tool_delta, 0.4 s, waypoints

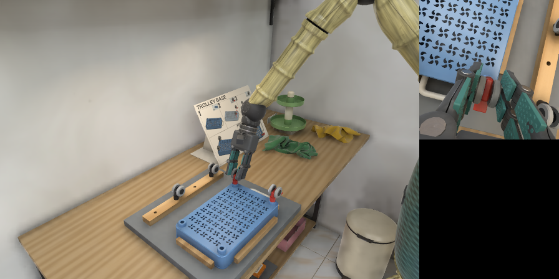R 85 565 871, -27 91 -31, -75 0 66, 31. Camera 691, -1 44 90, 100 2 0

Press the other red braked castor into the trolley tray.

R501499497500499500469
